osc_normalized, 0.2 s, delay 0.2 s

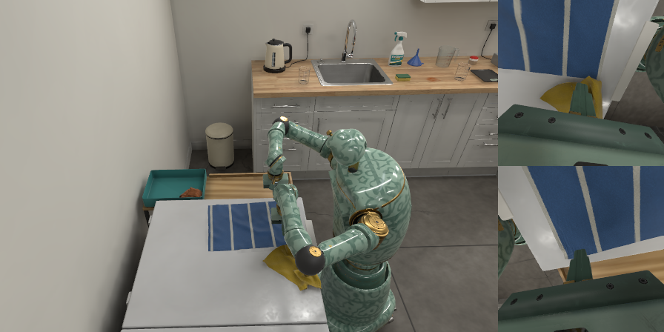R 434 -100 125, -4 -1 -100, 100 -1 -4, 0. L 413 131 141, -4 1 -100, -100 1 4, 0. Base. Camera 560 1096 1238, 0 -79 -61, -100 1 -1

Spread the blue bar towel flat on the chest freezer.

[0.000, 0.000, 0.000, 0.000, 0.000, 0.000, 1.00, 0.001, -0.010, -0.005, 0.000, 0.000, 0.000, 1.00, 0.000, 0.000, 0.000]
